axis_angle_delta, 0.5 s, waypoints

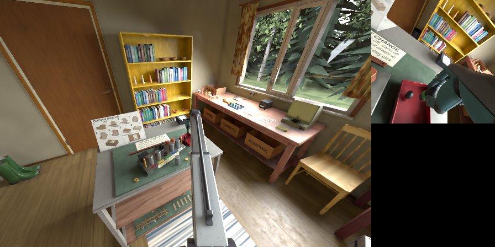R 770 -520 168, 0 0 -100, 94 -33 0, 17, tips 15 31 122, 24 61 123, 6 64 123, -8 29 64, -17 31 56. Base. Camera 24 113 798, 67 -54 -51, -63 -78 0

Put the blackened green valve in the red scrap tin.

position: 0.1 -0.6 -2.7; rotation: 0.03 -0.03 -1.00 0.5; gripper: 0.1; thumb: 0.0 1.1 -0.3; index: -0.1 -0.5 -0.1; middle: 0.0 -0.7 -0.3; ring: 0.0 0.0 -0.1; little: 0.1 0.0 0.1
base: 0.0 0.0 0.0
